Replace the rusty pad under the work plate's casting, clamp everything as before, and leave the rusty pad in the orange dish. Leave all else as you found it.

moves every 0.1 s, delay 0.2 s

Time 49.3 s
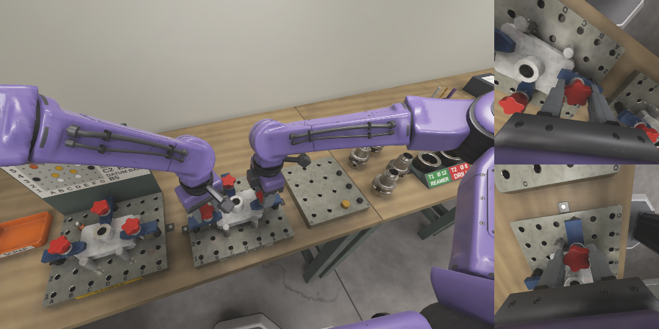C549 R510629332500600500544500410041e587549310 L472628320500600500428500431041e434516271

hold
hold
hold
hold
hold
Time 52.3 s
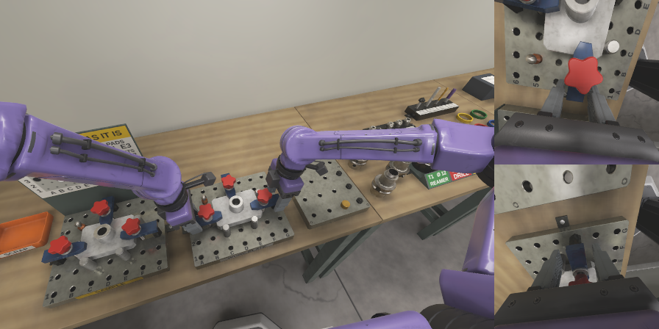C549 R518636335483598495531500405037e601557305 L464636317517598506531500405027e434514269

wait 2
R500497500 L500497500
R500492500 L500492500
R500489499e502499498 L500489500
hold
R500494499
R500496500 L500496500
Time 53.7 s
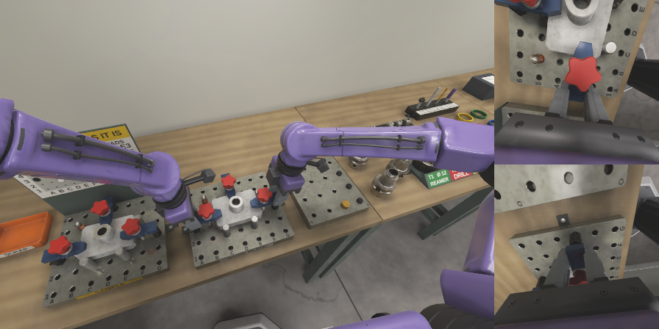C549 R518634335483598495531500405028e601557304 L464633317516599506531500405027e434513267

R500498499
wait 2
R500486498 L501486498
R501474495 L502475495
R505471482 L506472481e496485472
R511478466 L510478465e499484468
R515487453 L514487453e502485467
R516495450 L516495450
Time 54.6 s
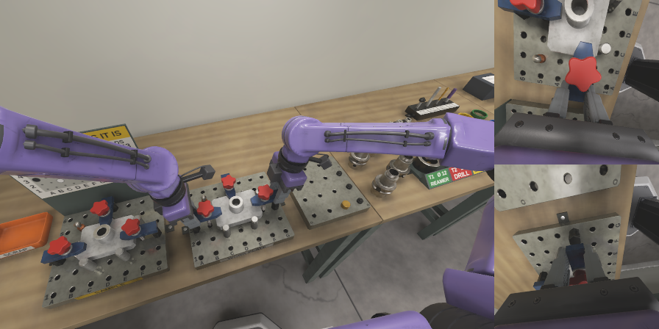C549 R519628333483598495530500405028e603554302 L465628315516598506531500405027e434510262

R513503458 L513504459
R508511471 L509511472
R504516484 L504516485
R501517493 L502517494
R501516497 L500516497
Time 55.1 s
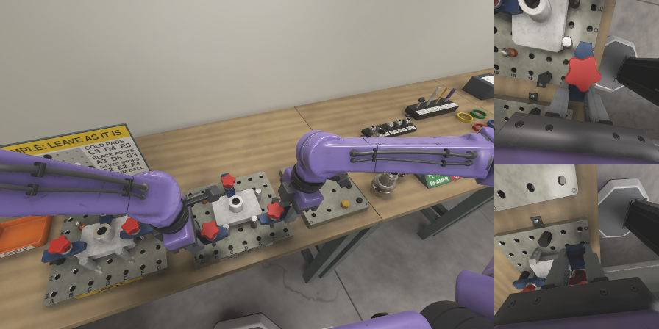C549 R524626318483598496531501405028e611555295 L469626300516599506531501405027e436505253

R500516498 L500516499
R500520499e500510504 L500520499
R500526499e497512506 L500526499
R500531500e497514507 L500531500
R500532500e497513507 L500532500
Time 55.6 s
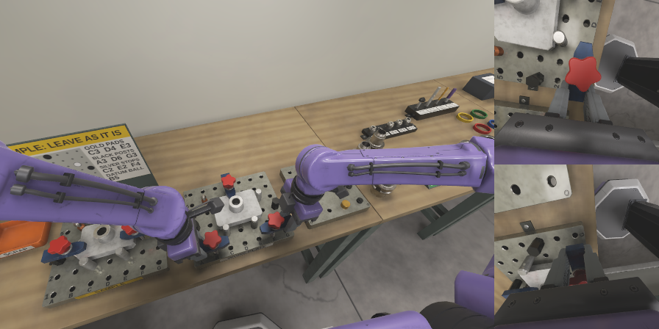C549 R524634315484599495531500405028e611557295 L470634298516599506531500405027e438508258

R500524499 L500524500
hold
hold
hold
hold
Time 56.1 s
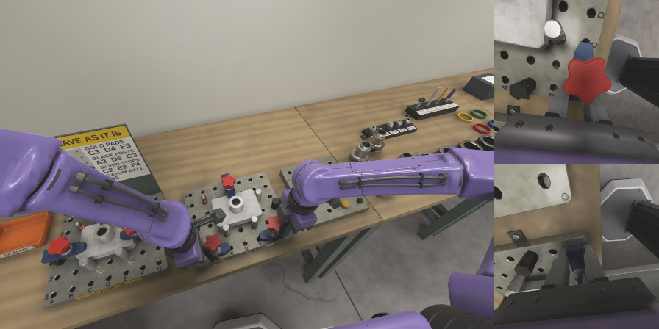C549 R524644315483598495531500405028e610562298 L470645298516599505531500405027e441513268

hold
hold
R500499500
hold
R500500501
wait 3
R500500500500500500514 L500500499500500500514
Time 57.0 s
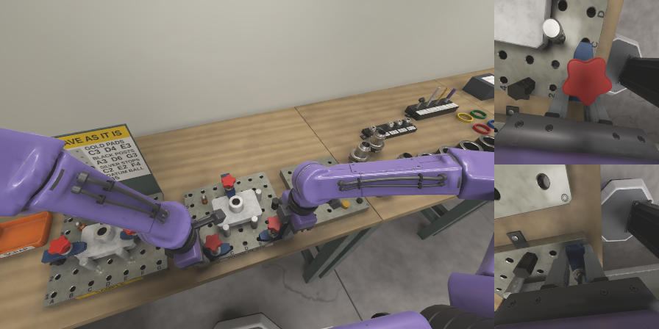C549 R524645316483598495531500405028e610562298 L470645298517598506531500405027e441514268

hold
hold
hold
R500498500 L499498500
R502485500 L497485500
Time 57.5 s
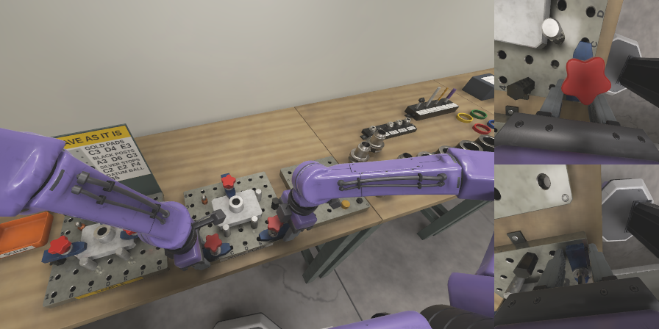C549 R524645316483598495531500405042e610562298 L470645298516598506531500405041e441514268

R505470501 L495470499
R507456502 L493456498
R509448502500501500500 L492448497500502500516
R512449505499506499500 L494450500500509500500e475482458
R515454510499514498500 L497456506499519501500e473491472
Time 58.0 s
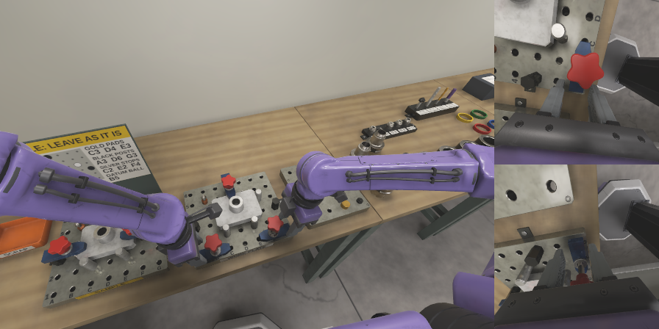C549 R526636316483598495530501405042e612560295 L469636298517598506531501405044e438509262

R519465516498528497500 L501469512499537502500e470502496
R522476520497542495500 L504481517500554503500
R525485523496552494500e506495490 L506490521500567503500
R526490525496558494500 L508495524501573503500
R527491526496559493500 L508497527501575503500
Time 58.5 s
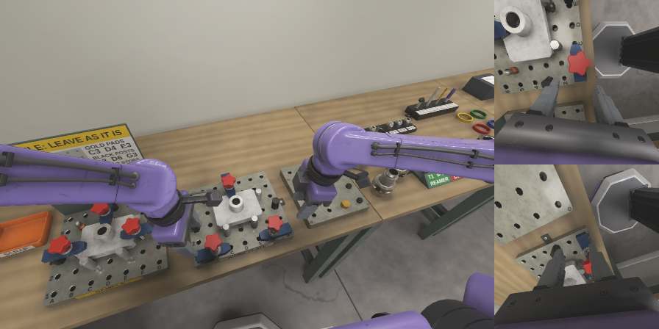C549 R533621321485599498499498400042e616555289 L469622301516599499489500401057e428506253

R528492526497560493500 L509498528502575502500e485529539
R528492526497559493500 L509498528503576502500e487530537
R527492525497557493500 L509498529503576501500e489530535
R524493522497550494500 L509498529503576501500e492530532
R519494517498541495500 L510498530503576500500e494530530
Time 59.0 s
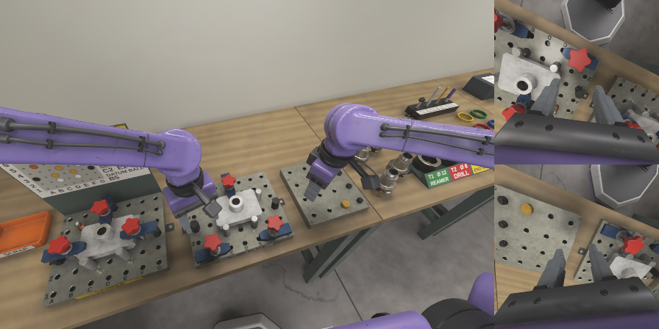C549 R543617331494600501428497431042e617552286 L472620311505599489410500457057e421516268

R513497511499527497500 L511498530503576499500e494531527
L511498530503576499500e494531525
L511498530503576498500e494532523
R500499500500502500500 L511498530503576498500e494533522
L512498530502576497500e494534520
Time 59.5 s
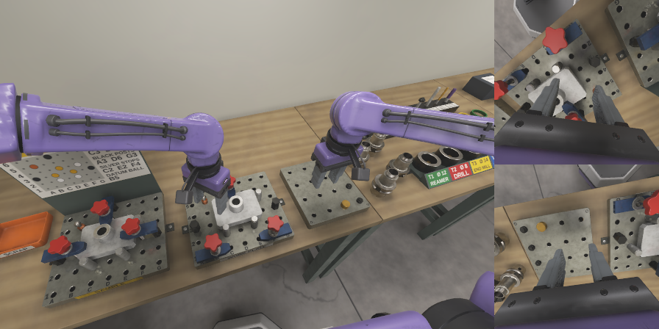C549 R549616337500600500405500468042e615548286 L476620323496600493417500556057e418528280

L512498530501576497500e495535519
R500500500 L512498530501576497500e497536518
L512498529500576497500e499537517
L512498529500576497500e502538517
L512500527499576497500e506537516
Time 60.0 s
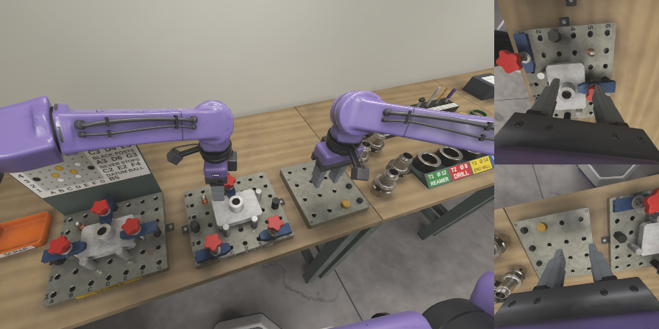C549 R549616337500600500405500469042e615548286 L481619334496600500505501600057e416541288

L510503523499576498500e506537514
L508508518499576498500e505536511
L505513511500576499500e502536509
L503517506500573499500e499535506
L501518502500565500500e498531504
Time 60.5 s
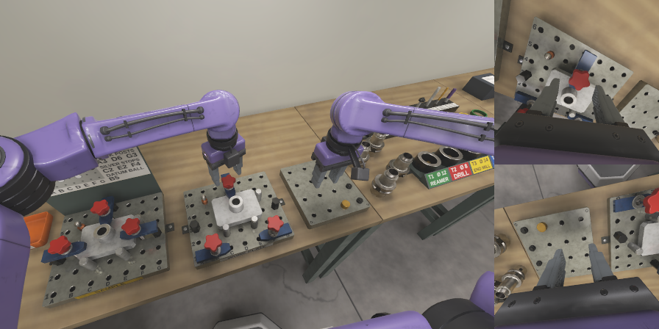C549 R549616337500600500405500469042e615548286 L485620344500600500588501548057e418556294

L500518501500554500500e499527503
L500520500500537500500
L500522500501521500500
L500517500
hold
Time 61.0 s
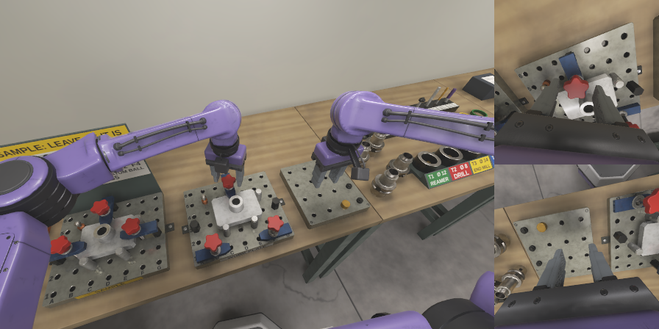C549 R549616337500600500405500469042e615548286 L485627345500600500597500474057e418567296

L500504500
hold
hold
hold
L500500500500500500460
L500500500500500500460
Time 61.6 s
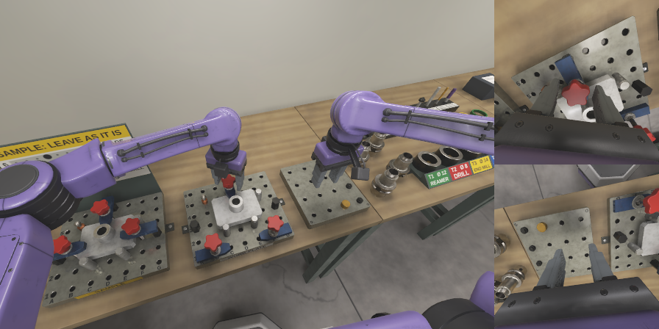C549 R549615337500600500405500469042e615548286 L485630345500600501595500469057e417570296

L501500499499500499460
L502500499499500499490
L502500499499497499490
L502500499499478499490
L502500499500455499500e502488500
